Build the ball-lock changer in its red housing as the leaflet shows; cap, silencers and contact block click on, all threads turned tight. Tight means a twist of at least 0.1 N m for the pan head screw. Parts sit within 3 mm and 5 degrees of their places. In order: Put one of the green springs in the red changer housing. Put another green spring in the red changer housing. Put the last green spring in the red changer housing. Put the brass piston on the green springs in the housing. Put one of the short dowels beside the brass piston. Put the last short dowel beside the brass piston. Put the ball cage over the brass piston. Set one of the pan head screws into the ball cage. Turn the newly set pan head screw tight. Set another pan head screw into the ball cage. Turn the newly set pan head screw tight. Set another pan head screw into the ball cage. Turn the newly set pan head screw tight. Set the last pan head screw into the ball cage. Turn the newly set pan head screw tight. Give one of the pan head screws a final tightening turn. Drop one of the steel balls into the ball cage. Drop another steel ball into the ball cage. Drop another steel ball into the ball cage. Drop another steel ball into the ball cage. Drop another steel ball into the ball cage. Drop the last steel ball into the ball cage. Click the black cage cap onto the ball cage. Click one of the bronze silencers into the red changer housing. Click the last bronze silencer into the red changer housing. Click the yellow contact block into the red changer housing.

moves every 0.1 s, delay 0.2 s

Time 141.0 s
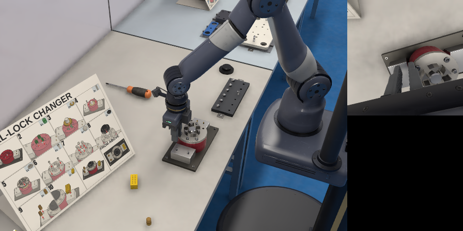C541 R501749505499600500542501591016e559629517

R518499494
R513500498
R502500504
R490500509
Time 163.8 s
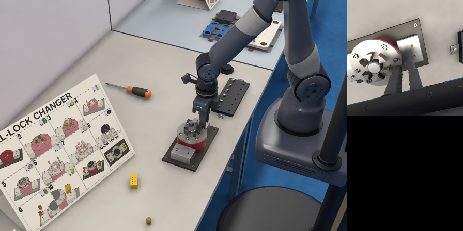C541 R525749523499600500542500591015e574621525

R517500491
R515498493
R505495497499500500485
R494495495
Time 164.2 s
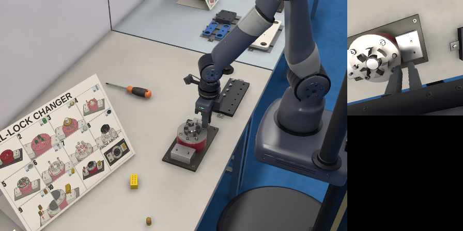C541 R529749521499600501542500591015e575620524

R488496491
R490500490
R496501492
R500501496
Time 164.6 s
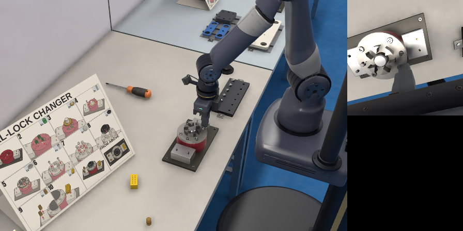C541 R525747518499600500542500591000e575620523

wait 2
R500501501
R500502501
R500503501
R500505501
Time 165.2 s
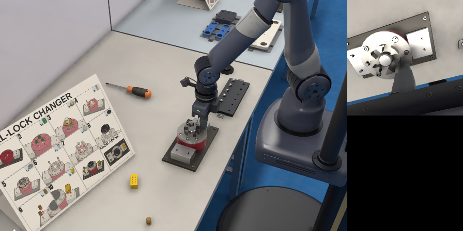C541 R525748517499600500542500591000e574621523

R500508501
R500511501
R500514501
R500517501500503500500
R500517501501519500500
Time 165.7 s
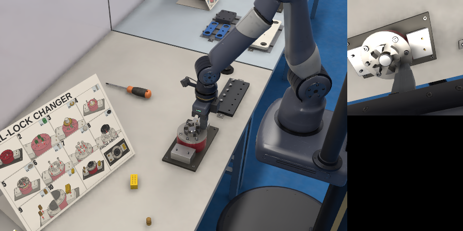C541 R525748517499600500542501591000e574621523

R500517501501537499500
R500517501500545499500
R501517501500546500500
R501517501500547500500
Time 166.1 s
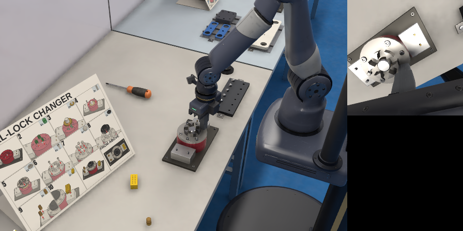C541 R525748517499600500572501570000e573621522

R501517501500544499500
R501517502500528499500
hold
hold
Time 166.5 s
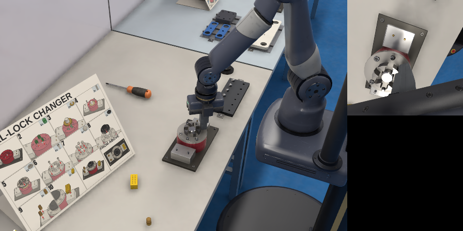C541 R525748517499600500599501513000e574621522

hold
R501517502501515499500
R501517502501527499500
R501517502500520499500
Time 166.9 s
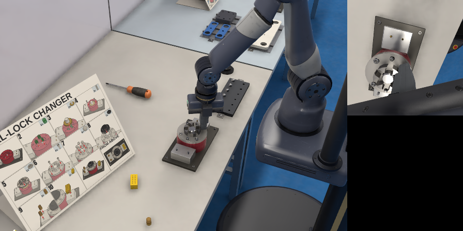C541 R525748517498600500600502507000e574621522

R501517502500508499500
hold
hold
R501517502500508499500
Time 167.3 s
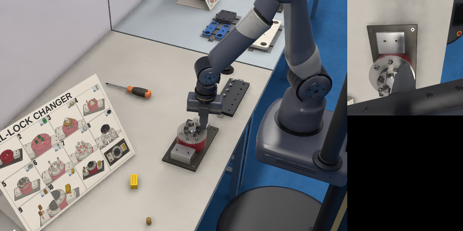C541 R525748517499600501599501484000e573621522

R501517502500516499500
R501517502501517499500
R501516502501515499500
R501509502500509499500
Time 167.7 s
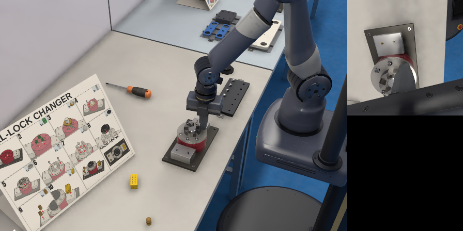C541 R525748517499600500595501470000e573621522

R501499502500504499500
R501488502
R500477502500500500500
R495476503500496501500
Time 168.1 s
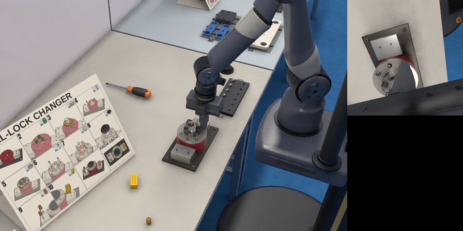C541 R525747517500600501592500460000e574621522

R491482505500492500500
R491491505500487500500
R493498504500483500500
R494501504500481500500
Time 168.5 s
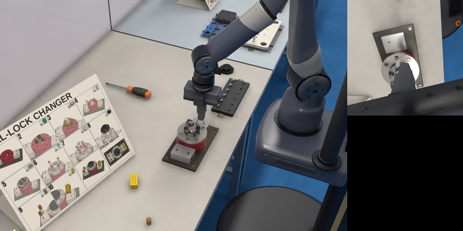C541 R522738518500600501595500468000e580619524

R493501504500481500500
R492502504500481500500
R491503505499481500500
R492503505499481500500
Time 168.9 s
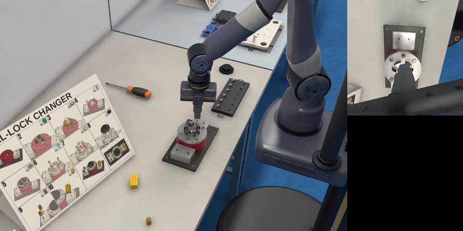C541 R519739520500600501600500496000e578619524

R493503504500482501500
R494503503500482501500
R494504503500482500500
R492510504500485500500
